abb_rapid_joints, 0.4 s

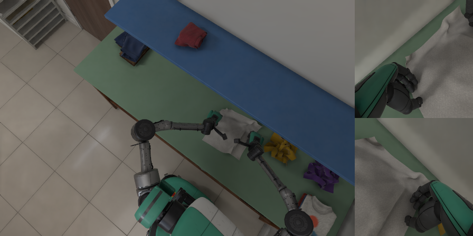R joints 118 17 -124 85 67 -46 77, 633 -15 15, 1 0 -100, 99 14 1, 26, tips 15 22 125, 21 67 125, 4 58 125, -12 50 122, -28 56 109. L joints 119 51 -123 104 56 -48 71, 601 205 15, 1 0 -100, -100 0 -1, 23, tips 15 -23 124, 21 -68 125, 4 -55 125, -12 -55 122, -28 -54 110. Torso joints 165. Base. Camera 218 193 1219, 21 17 -96, 60 -80 0
T_ROB_R: MoveAbsJ [118.2,17.0,-124.4,85.3,67.1,-45.6,76.6], vmax, fine, tool0;
T_ROB_R: g_MoveTo 25.8;
T_ROB_R: Set_thumb [14.7,21.6,124.5];
T_ROB_R: Set_index [20.9,67.3,125.0];
T_ROB_R: Set_middle [4.3,57.5,125.2];
T_ROB_R: Set_ring [-12.5,50.2,121.6];
T_ROB_R: Set_little [-27.7,56.2,109.3];
T_ROB_L: MoveAbsJ [118.8,50.6,-123.4,104.0,56.2,-47.9,71.4], vmax, fine, tool0;
T_ROB_L: g_MoveTo 23.2;
T_ROB_L: Set_thumb [14.6,-23.1,124.4];
T_ROB_L: Set_index [21.1,-67.7,125.2];
T_ROB_L: Set_middle [3.9,-55.0,125.5];
T_ROB_L: Set_ring [-12.1,-54.7,121.6];
T_ROB_L: Set_little [-27.9,-53.6,109.6];
Set_torso [164.7];
Set_base [0.0,0.0,0.0];

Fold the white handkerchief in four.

T_ROB_R: MoveAbsJ [117.9,16.9,-124.6,85.2,66.6,-45.4,77.0], vmax, fine, tool0;
T_ROB_R: g_MoveTo 22.1;
T_ROB_R: Set_thumb [15.4,22.3,124.7];
T_ROB_R: Set_index [20.9,68.7,125.0];
T_ROB_R: Set_middle [4.3,49.5,125.3];
T_ROB_R: Set_ring [-12.4,47.8,121.9];
T_ROB_R: Set_little [-27.8,49.6,109.3];
T_ROB_L: MoveAbsJ [118.4,50.4,-123.5,103.7,55.7,-47.7,71.8], vmax, fine, tool0;
T_ROB_L: g_MoveTo 10.7;
T_ROB_L: Set_thumb [16.1,-34.9,122.1];
T_ROB_L: Set_index [21.1,-63.7,124.2];
T_ROB_L: Set_middle [3.8,-50.7,123.7];
T_ROB_L: Set_ring [-12.2,-54.6,121.7];
T_ROB_L: Set_little [-27.0,-57.2,108.7];
Set_base [0.0,0.1,0.0];
